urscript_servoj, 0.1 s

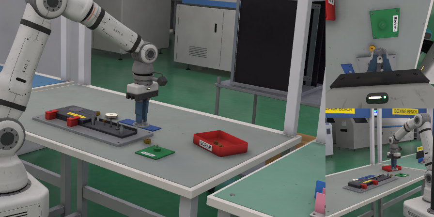R joints 2 15 107 0 58 -109, 531 -19 94, -1 1 -100, -96 -28 0, 15. Torso joints 385. Camera -448 -1467 592, 57 78 -25, 81 -58 5
servoj([0.0423, 0.2607, 1.8703, 0.0062, 1.0175, -1.8958])
rq_move(220)
set_torso([0.385])

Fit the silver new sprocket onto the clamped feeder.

servoj([-0.0637, 0.2545, 1.8796, 0.0143, 1.0140, -1.7939])
rq_move(255)
